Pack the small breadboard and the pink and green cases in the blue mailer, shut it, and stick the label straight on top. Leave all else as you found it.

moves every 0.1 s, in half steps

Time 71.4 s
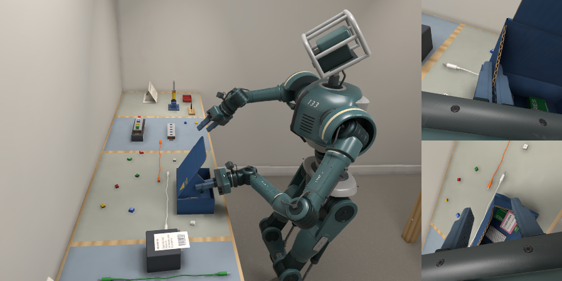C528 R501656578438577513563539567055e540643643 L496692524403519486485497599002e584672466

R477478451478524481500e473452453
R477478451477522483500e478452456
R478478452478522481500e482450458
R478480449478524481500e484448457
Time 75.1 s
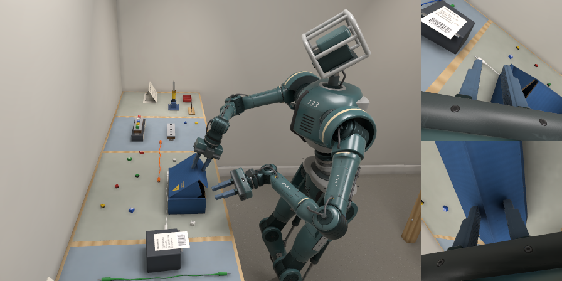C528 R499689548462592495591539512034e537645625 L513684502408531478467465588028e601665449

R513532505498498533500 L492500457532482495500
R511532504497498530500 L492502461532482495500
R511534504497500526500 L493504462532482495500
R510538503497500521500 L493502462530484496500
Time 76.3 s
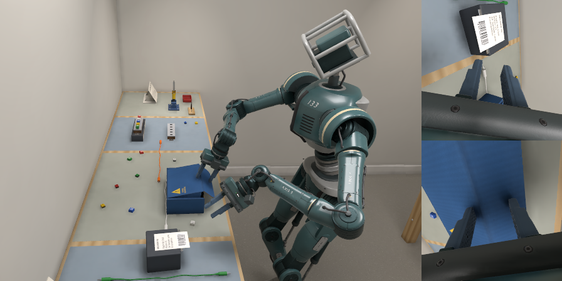C528 R506701550464593495592536512053e540651627 L508685477421557478439425525028e608655440

R518508501502500480500 L492502464530482496500
R515518501501500494512 L493500467531484494500
R513528500501500503500 L492500468531484497500
R506532501499500506500 L494500469529486497500
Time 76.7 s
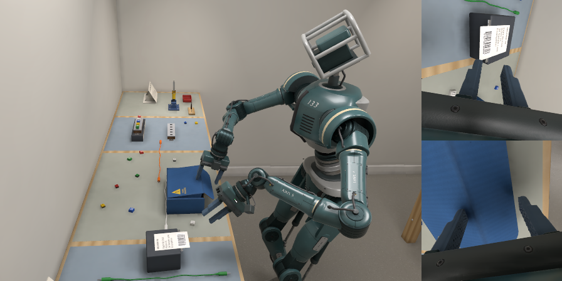C528 R509704550471596496595529513074e540653626 L507685469425564483435424499028e611652437

R504534502498500508500 L496502477520490497500
R501532503500500509500 L497500485513494498500
R501524503 L497500494505496498500
hold
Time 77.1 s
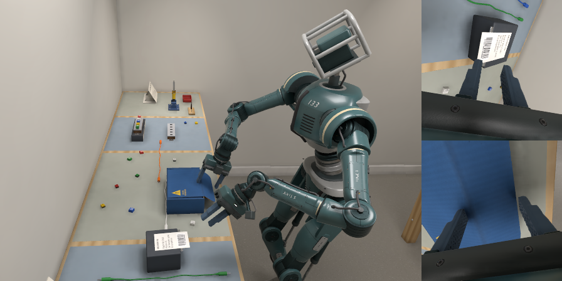C528 R510708550464593495592536512075e542655627 L506685465427567486434426487028e612651437

L497502501500500500500
hold
hold
L498502499
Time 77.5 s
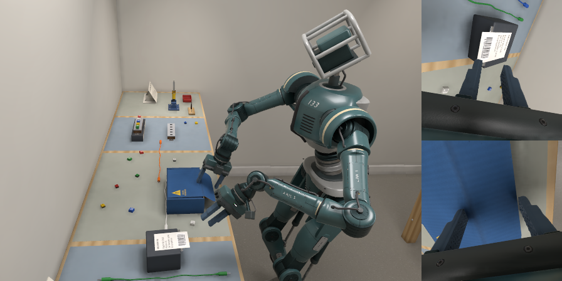C528 R510708550464593495592537512075e542655627 L506685466427567486435426487028e612651437

hold
R502510501
R502500501
R500480500e491482500
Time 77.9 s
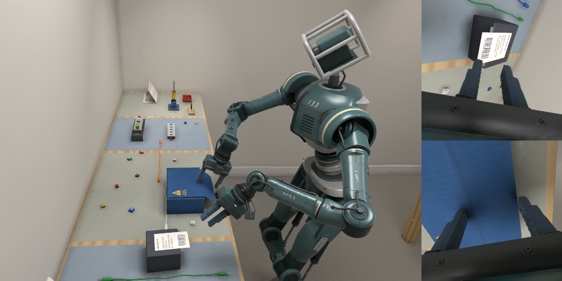C528 R510708550465593495593536512075e542655627 L506685465427567486434426487028e612651437

R500456500
R494436503
R488424509
R481420515
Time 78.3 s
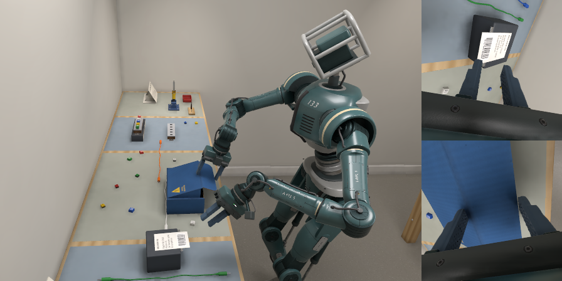C528 R508696551466594495593534513074e539649628 L506685465427567486434426487028e612651437

R480420516
R482434515
R487456511
R493478505
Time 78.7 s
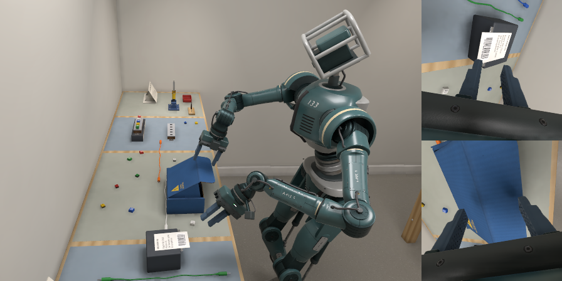C528 R505682554466594495593534513074e537642630 L506685465427567486434426487028e612651437

R497492501
hold
R500500500
hold
R502502501499500502460
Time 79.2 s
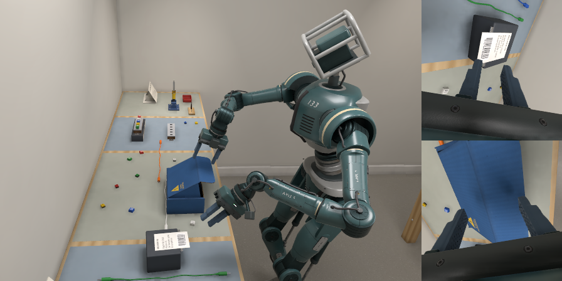C528 R504680554466594496593534513074e537641630 L506685465427567486434426487028e612651437

R508502502497498505460
R517504507497496514460
R528506511496494525460
R536508513494490531460
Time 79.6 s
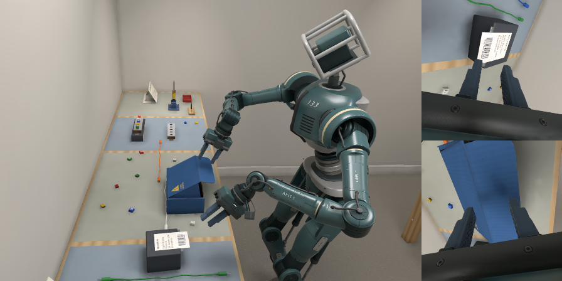C528 R508681556456590492589544514045e538643635 L506685465427567486434426487028e612651437

R540506515493490533467
R540506515493490533500
R541506513495490534500
R534508512493490533500
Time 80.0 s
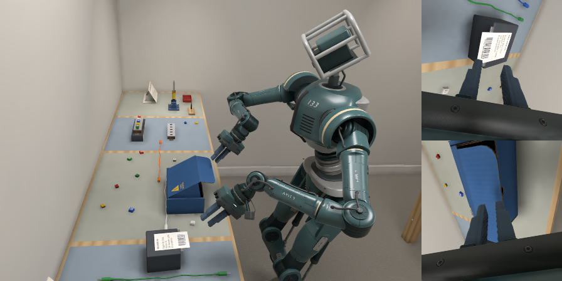C528 R517682559436575484573566517012e542647643 L506685466427567486434426487028e612651437

R525514509491490534500e517514527
R513520505491490534500e519518524 L501500503497502501500
R499526502491490534500 L500502509493502501500
R494530499489490533500 L499506518487506502500
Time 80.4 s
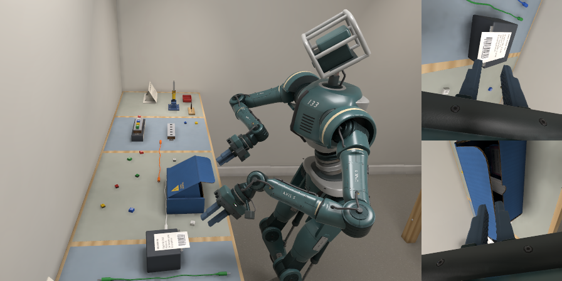C528 R520686560421555473553583516012e546652648 L506685466427566485435425489028e611651437

R491530500488490534500 L500506530479510505500
R494528499488490534500 L501508535472512505500
R493528501489490533500 L500508538467512507500
R493528501489492533500e518522505 L498508542467514507500
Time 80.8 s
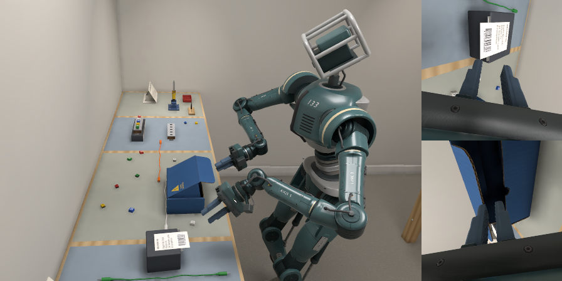C528 R518693560412532464530595510012e551658652 L506687473423560479437423510028e608656440

R494528499489492533500 L499508543468514508500
R481522497490492527500 L500508541468514508500
R457516495495494513500 L500510541467514507500
R439510494 L499508543468514508500
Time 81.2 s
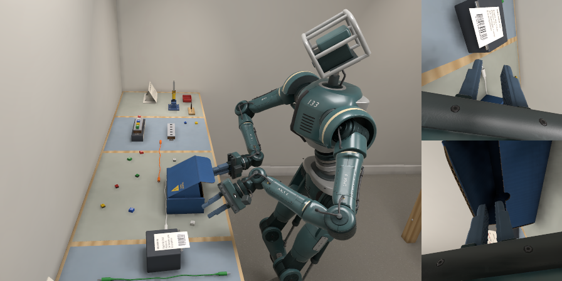C528 R513698559410512458512599505012e553661652 L506689483417550473444425536028e605662445

R431506492500500500500 L499508543468514508500
R439504494e483488486 L500508541468514505500
R455504496e484490487 L499506543468514505500
R470502497501500498500e490492493 L501506544468514508500
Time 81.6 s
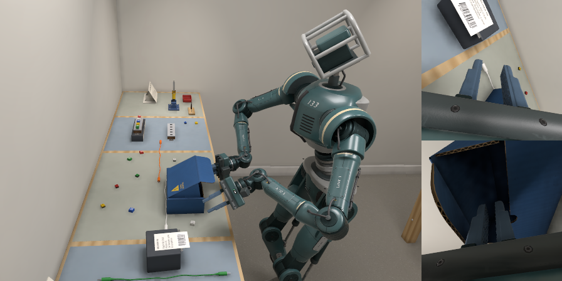C528 R500699558410512458511599505012e550659649 L506690492412539471452435559028e601667450

R487496500503500495500 L501508544468514508500
R496492500505500491512 L501510544468514508500
R496492500506500489500 L498508545468514508500
R494492499504500489524 L499508543469514506500
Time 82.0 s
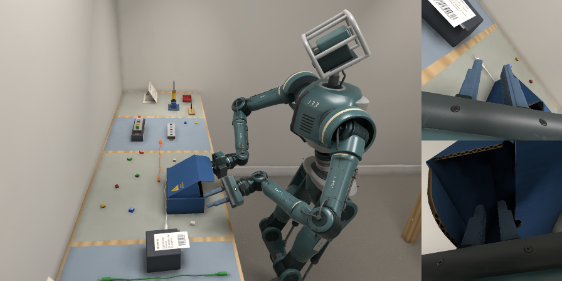C528 R498698558411519458517598508023e549656649 L506692502407527473463449578028e598671455

R494492499503502490500 L501508544469514506500
R494490499505502491520 L500508546467514507500
R492490498506500489500 L500508546467514507500
R491488500504500489519 L500508546468514508500
